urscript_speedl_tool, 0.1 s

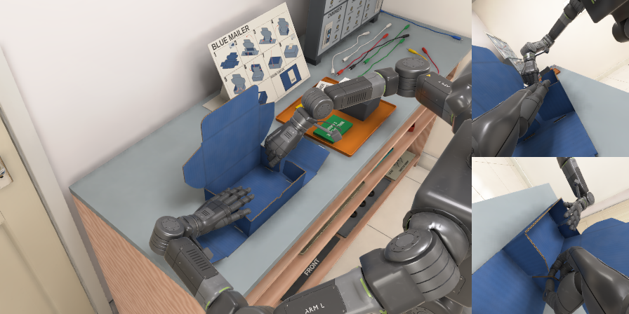R 121 909 920, -26 94 23, -66 0 -75, 0, tips 18 38 106, 20 52 107, 7 45 63, -10 42 56, -22 42 51. L -10 939 702, 39 87 29, -58 48 -66, 29, tips 54 -105 74, 27 -143 97, 4 -154 102, -18 -145 97, -38 -123 86. Base. Camera 952, 0 69 72, 100 0 0

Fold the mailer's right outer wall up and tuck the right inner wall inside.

speedl(in_tool([0.002, 0.003, -0.017, 0.00, 0.00, 0.00]), a=5) # right
rq_move(255) # right
set_thumb([0.000, -0.060, 0.030]) # right
set_index([-0.010, 0.050, 0.040]) # right
set_middle([0.000, 0.000, 0.000]) # right
set_ring([0.000, 0.000, 0.000]) # right
set_little([0.000, 0.000, 0.000]) # right
speedl(in_tool([-0.003, 0.015, 0.006, 0.00, 0.00, 0.00]), a=5) # left
rq_move(171) # left
set_thumb([0.015, 0.015, 0.012]) # left
set_index([0.000, 0.000, 0.000]) # left
set_middle([0.000, 0.000, 0.000]) # left
set_ring([0.000, 0.000, 0.000]) # left
set_little([0.000, 0.000, 0.000]) # left
set_base([0.000, 0.000, 0.00])
